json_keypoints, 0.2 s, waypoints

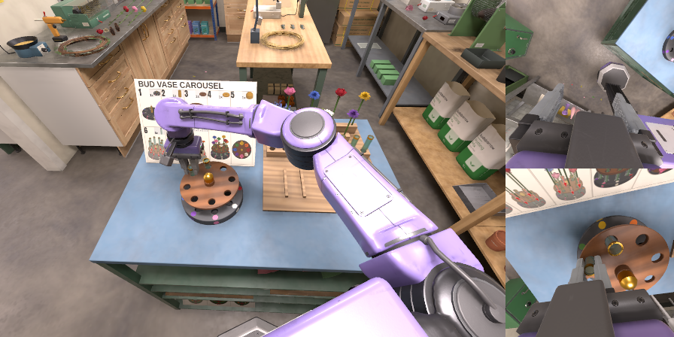R 611 -22 104, -1 1 -100, -42 -91 -1, 19. L 374 453 443, 0 0 -100, 0 -100 0, 94. Base. Head -23 50. Camera 121 -30 636, 60 -25 -76, -38 -92 0
{"right": {"points": [611.5, -22.9, 223.9, 619.2, -4.1, 104.0, 602.6, -39.6, 103.8]}, "left": {"points": [373.8, 452.9, 562.7, 373.9, 396.0, 442.7, 373.9, 510.0, 442.7]}, "base": [0.0, 0.0, 0.000], "head": [-0.393, 0.867]}

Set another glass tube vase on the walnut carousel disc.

{"right": {"points": [611.2, -22.9, 224.1, 622.7, 2.8, 104.4, 599.7, -46.3, 103.9]}, "left": {"points": [374.0, 453.0, 562.5, 374.2, 396.1, 442.5, 374.2, 510.1, 442.6]}, "head": [-0.381, 0.862]}
